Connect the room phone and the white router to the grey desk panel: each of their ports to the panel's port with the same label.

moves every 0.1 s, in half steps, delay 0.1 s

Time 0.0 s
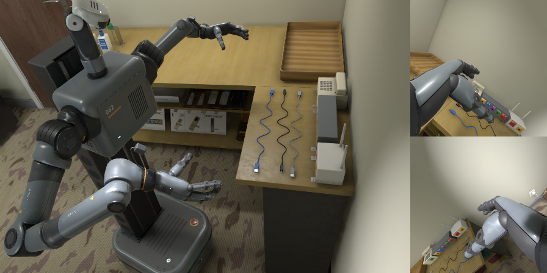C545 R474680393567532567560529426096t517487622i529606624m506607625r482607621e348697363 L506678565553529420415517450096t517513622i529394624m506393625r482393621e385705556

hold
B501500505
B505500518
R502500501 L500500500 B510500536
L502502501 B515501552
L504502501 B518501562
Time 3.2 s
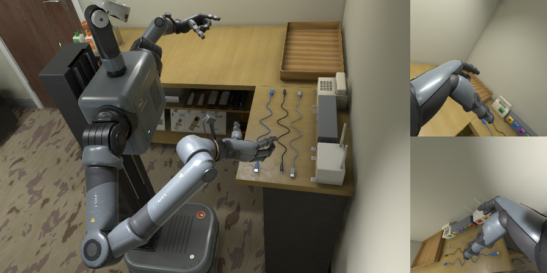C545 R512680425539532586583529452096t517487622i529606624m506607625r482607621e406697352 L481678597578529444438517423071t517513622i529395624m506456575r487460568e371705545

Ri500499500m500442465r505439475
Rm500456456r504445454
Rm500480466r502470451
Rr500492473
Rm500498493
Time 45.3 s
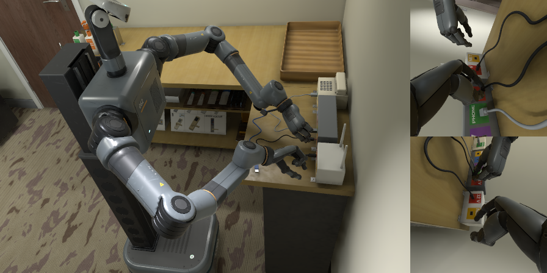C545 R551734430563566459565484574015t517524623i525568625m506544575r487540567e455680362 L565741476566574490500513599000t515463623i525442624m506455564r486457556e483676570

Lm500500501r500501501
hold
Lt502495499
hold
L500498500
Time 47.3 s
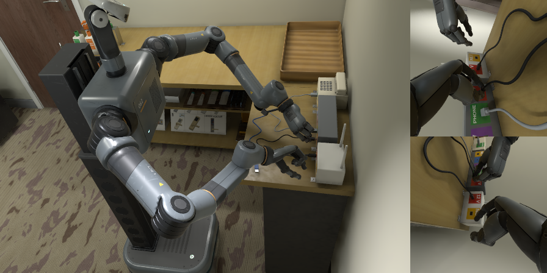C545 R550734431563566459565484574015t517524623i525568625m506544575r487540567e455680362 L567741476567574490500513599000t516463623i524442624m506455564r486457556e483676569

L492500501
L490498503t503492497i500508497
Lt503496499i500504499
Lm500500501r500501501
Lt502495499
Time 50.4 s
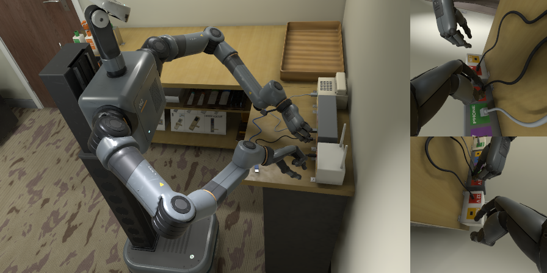C545 R551734430563566459565484574015t517524623i525568625m506544575r487540567e455680362 L565741476568572489502514599000t517464624i525441625m506455564r487458557e482678570

L504500498499496502500
L504498498500496503500
L504498498
L504500498
L504502498
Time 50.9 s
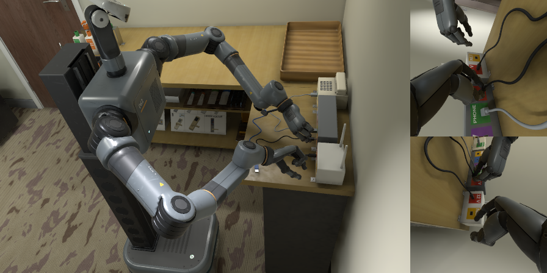C545 R551734430563566459565484574015t517524623i525568625m506544575r487540567e455680362 L566741476567573490500513599000t517464624i525441625m506455564r487458557e483677569

L507500498
L508500499
L508500499t501493498i500507498
L507500498t500492497i499508497
Lt500490497i499509497m500500499
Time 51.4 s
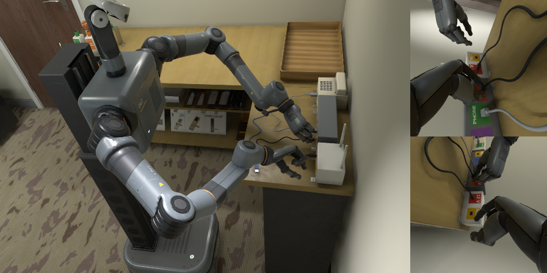C545 R550734431563566459565484574015t517524623i525568625m506544575r487540567e455680362 L567741475567573490500513599000t517464624i525441625m506455564r487458557e483677568

Lt501489496i499510496
Lt501487496i499511496r500499499
Lt502484494i499515494
L506500502500506500500t503479492i498519491
L505500504500512500500t503479491i498520491
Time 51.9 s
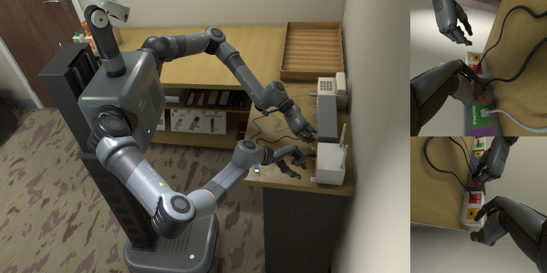C545 R550734431563566459565484574015t517524623i525568625m506544575r487540567e455680362 L567741475567573490500513599000t516463623i524442624m506455564r486457556e483677568

L505500504500514497500t504479492
L504500501498512499500
L506500499500506500500
L507500498t506479492
L510500497
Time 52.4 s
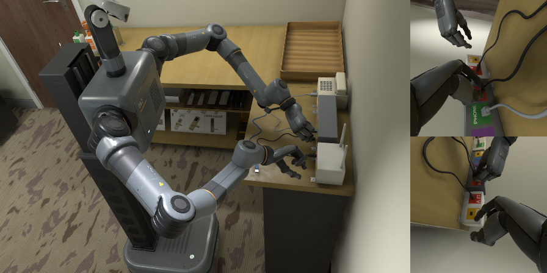C545 R550734431563566459565484574015t517524623i525568625m506544575r487540567e455680362 L568741476566573484509514599000t515462623i524443624m506455564r486457556e485673568

L510500497
hold
hold
hold
hold
L508502496
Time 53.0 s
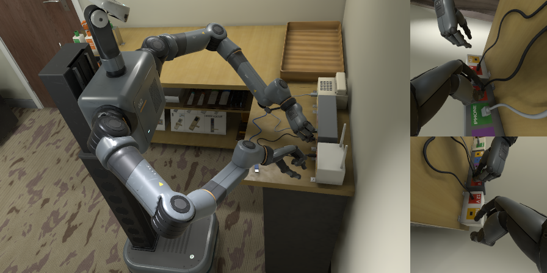C545 R550734431563566459565484574015t517524623i525568625m506544575r487540567e455680362 L568741476566573484509514599000t515462623i524443624m506455564r486457556e485673568

hold
L511502496
L511504496
L511504496
L514504495
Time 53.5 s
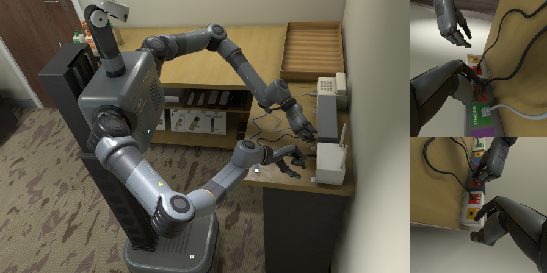C545 R550734431563566459565484574015t517524623i525568625m506544575r487540567e455680362 L568741476566573484509514599000t516463623i524443624m506455564r486457556e486673567

L518504493
L522504494
L525504494
L528504494
L529506495
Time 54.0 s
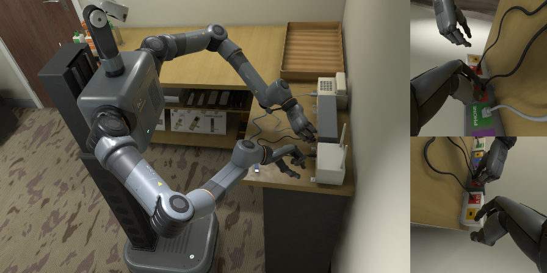C545 R550734431563566459565484574015t517524623i525568625m506544575r487540567e455680362 L569741475566573484509514599000t517463623i524443624m506455564r486457556e487673566

L524506495
L521504496
hold
R505504496 L518504496
L510504497
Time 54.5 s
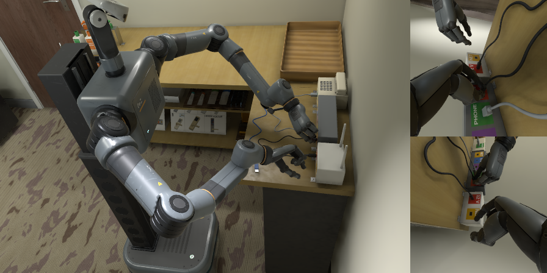C545 R550734431563566459565484574015t517524623i525568625m506544575r487540567e455680362 L570741475566573484509514599000t517463623i524443624m506455564r486457556e488673565

L503502500
hold
L504502498
R502500501
hold
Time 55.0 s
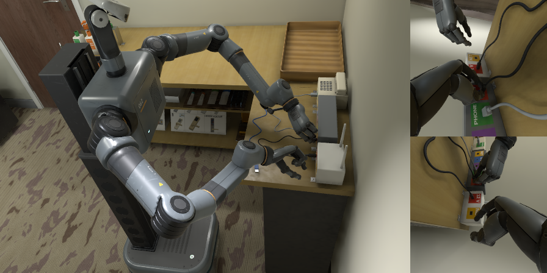C545 R550734430563566459565484574015t517524623i525568625m506544575r487540567e455680362 L570741475566573484509513599000t516463623i524443624m506455564r486457556e487673566

L504502498t504481493i499517493
L503502500t503486495i499512495
L500502500t502489497i499509497
L498500499t502492498i499507498
L497500500t503493498i500505498
Lt503494498i500504498r500501501
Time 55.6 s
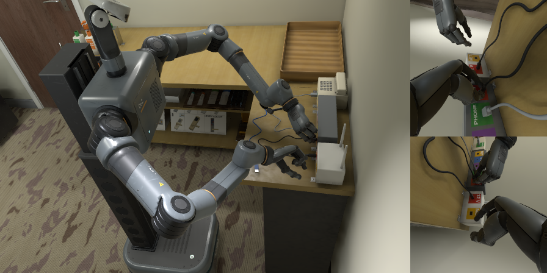C545 R551734430563566459565484574015t517524623i525568625m506544575r487540567e455680362 L570741475566573484509513599000t516464623i524442624m506455564r486457556e486673566

Lt503497499i500502499m500501502r500501502
Lt502497499m500501503r500501503
Lm500501504r500501503
Re506490502 Lt502496499i500504499
Re516468502 Lt502493498i499506498m500500501
R500500500e526448505 Lt502492498i499508498m500499498r500500499
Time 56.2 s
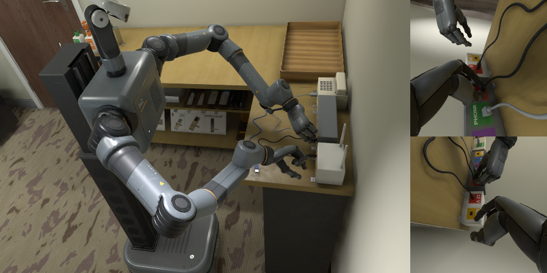C545 R551734431563566459565484574015t517524623i525568625m506544575r487540567e456679362 L570741475566573484509513599000t516464623i525441624m506456568r487458560e486673566

Re531438509 Lt503491497i499508497r500499498
Re532436514 Lt503490497i499509497m500500497
R498500499e531434519 Lm500500498r500499498
Re530436523
Re528438526 Le500502500
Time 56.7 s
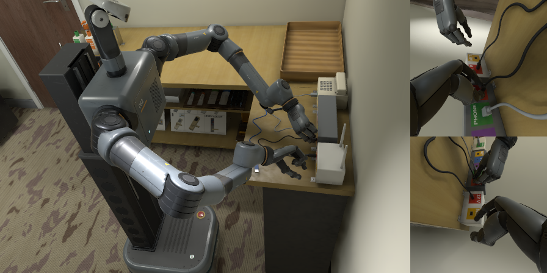C545 R551734431563566459565483574015t517524623i525568625m506544575r487540567e463663365 L570741475566573484509513599000t516464623i525442624m506456564r486457558e486673566

Re527436531
R498500499499502502500e524442534 Lt503491498i499508497r500500499
Re520456530 L497498500500498500500t502496499i500504499
R496500502500504503500 L496494502500494500500t500501500i500499500r500500501
R495498506502510501500 L493488502500486500500i500499500r500500501
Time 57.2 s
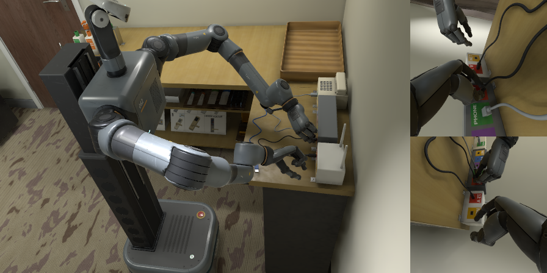C545 R551734431563566458566484574015t517524623i525568625m506544575r487540567e470648372 L570741475566573485508514599000t516464623i525441625m506455564r486457556e486674567

R491500508502516501500 L490478503500476500500t500502500i500499500
R485500513502520501500 L488474509500470500500t500503500i500499500
R481500518502524501500 L485476519500466500500t500506500i500496500m500500502r500501501
R479500521502528501500 L481480541500464500500t501509500i501493500m500501505r500501504
R473500525502530501500e522510537 L477486563500462500500m500501507r500502506
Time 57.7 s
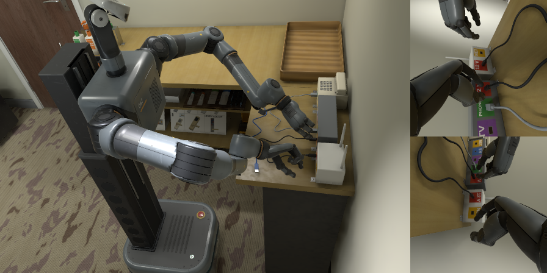C545 R547734434553568449578483560015t517524623i525568625m506544575r487540567e473649377 L566736479568574502483514598006t516469623i525437625m506456565r487458558e481677570

R466498527502530501500e520510536 L473494581500462500500t501505500m500501507r500502506
R463496532503530500500e521514539 L471498596500464500500i500498500m500500505r500501505
R460500532503530500500 L471498604500464500500m500500504e440494545
R459500534502528501500 L472500602500464500500r500500502e443488542
R457502533502530501500 L470504601500464500500
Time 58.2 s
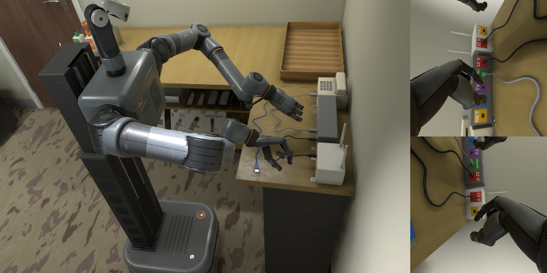C545 R537734441537570439592483536015t517524623i525568625m506544575r487540567e478653387 L559734504563574524450514586014t517475623i525432625m506457574r487460566e468678582

R459498534502530501500e517516551 L473498600501464498500
R457500533502530501500e515516552 L472500605502462501500
R460500532502530501500e510522546 L472500605502462501500
R463504532502530501500e507534543 L472502602500462500500
R466506527502530501500e506526545 L474502599500462500500
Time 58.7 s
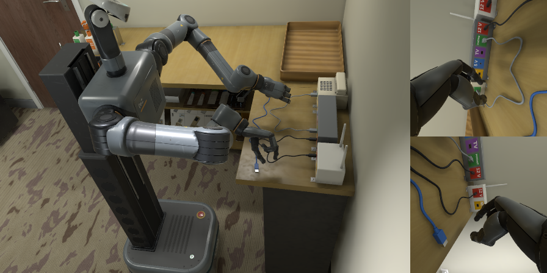C545 R525734450518572432598483508015t517524623i525568625m506544575r487540567e482659399 L551734533551574544424514564014t517475623i525432625m506457575r487460566e455670591

R470514522502530501500e507514550 L477512586502462501500
R477520520503528502500e505504549 L482516572502464501500
R483524515503528502500e503504548 L486524560500464500500
R489526511503528500500e500508546 L491528551500462500500
R490526510503524500500e500510540 L491530538500464500500
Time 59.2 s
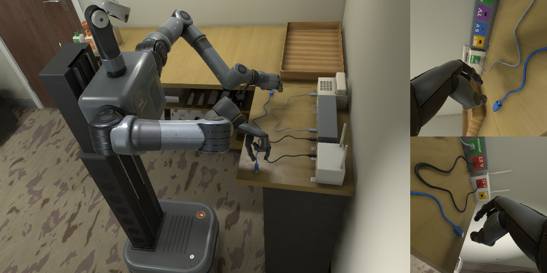C545 R518739455498573432597485481015t517524623i525568625m506544575r487540567e484663412 L545739555532574559407514534014t517475623i525432625m506457575r487460566e450665593

R492522507502520501500e498506529 L493526532500470500500
R495514504502514501500e500504523 L493522525500478500500
R496508505502510501500e499496514 L496512515502484501500
Re500496510 L498506506
R500502500 L500500503500498500500
